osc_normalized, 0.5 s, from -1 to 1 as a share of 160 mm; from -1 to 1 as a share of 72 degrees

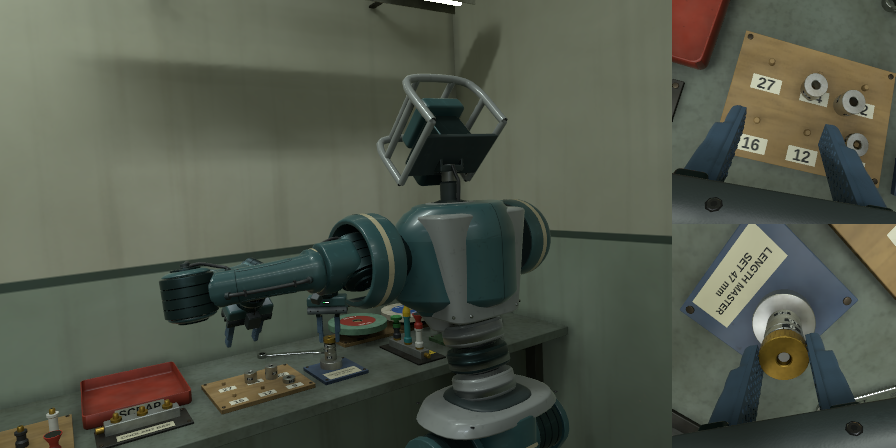R 460 64 943, 0 0 -100, 60 80 0, 34. L 421 335 1010, 55 0 -84, 1 -100 0, 58. Base. Camera -720 740 1365, 85 -52 -7, -52 -85 -6

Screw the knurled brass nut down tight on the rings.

[0.000, -0.002, -0.002, 0.006, -0.002, -0.808, 0.52, 0.000, 0.000, 0.000, 0.000, 0.000, 0.000, -0.06, 0.000, 0.000, 0.000]
